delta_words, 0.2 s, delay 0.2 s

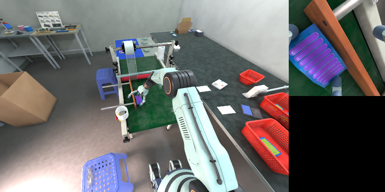R -74 664 526, -58 80 -16, -60 -29 75, 120, tips 0 -70 147, 57 33 147, -58 34 146. Base. Head -7 50. Camera 734, 0 77 64, 100 0 0

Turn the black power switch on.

R left 1 down 2 away 1 tipaway 0 close 1t500501500i500499500m501499500 B500500500
